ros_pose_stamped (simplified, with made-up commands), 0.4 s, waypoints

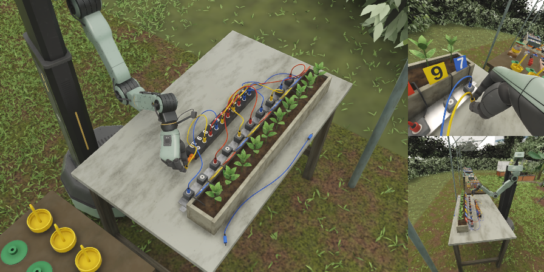R 105 -698 899, 25 -24 -94, -75 -66 -3, 0, tips 19 45 148, 21 71 150, 8 54 76, -14 51 68. Base. Camera -380 -1541 2270, 36 52 -77, 83 -56 0
pose: {position: {x: 0.1052, y: -0.6976, z: 0.8988}, orientation: {x: 0.896, y: -0.409, z: 0.165, w: 0.057}}
gripper: {position: 0.0000}
thumb: {thumb_x: 0.0193, thumb_y: 0.0449, thumb_z: 0.1480}
index: {index_x: 0.0213, index_y: 0.0706, index_z: 0.1500}
middle: {middle_x: 0.0084, middle_y: 0.0538, middle_z: 0.0758}
ring: {ring_x: -0.0135, ring_y: 0.0514, ring_z: 0.0677}
base: {forward: 0.0000, left: 0.0000, turn_left: 0.000}

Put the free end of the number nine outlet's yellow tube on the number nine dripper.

pose: {position: {x: 0.1482, y: -0.7342, z: 0.8837}, orientation: {x: 0.824, y: -0.490, z: 0.255, w: 0.125}}
thumb: {thumb_x: 0.0208, thumb_y: 0.0548, thumb_z: 0.1449}
index: {index_x: 0.0232, index_y: 0.0602, index_z: 0.1466}
middle: {middle_x: 0.0083, middle_y: 0.0538, middle_z: 0.0765}
ring: {ring_x: -0.0135, ring_y: 0.0515, ring_z: 0.0676}
base: {forward: 0.0001, left: 0.0000, turn_left: 0.000}
